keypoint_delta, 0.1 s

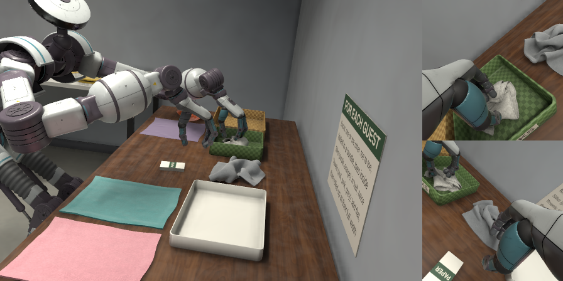R -13 472 1318, 0 100 -1, 98 0 18, 49, tips 21 23 153, 30 93 154, 6 93 154. L 133 538 1621, 0 100 0, -95 0 31, 32, tips 22 -32 153, 30 -85 155, 6 -85 154. Base. Camera 1402, 3 33 94, 100 -9 0

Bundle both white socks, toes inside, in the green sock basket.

R500500500504500500495500499t500500500i500500500m500500500 L500489499495501502503501500t500502500i500498500m500498500 B500500500
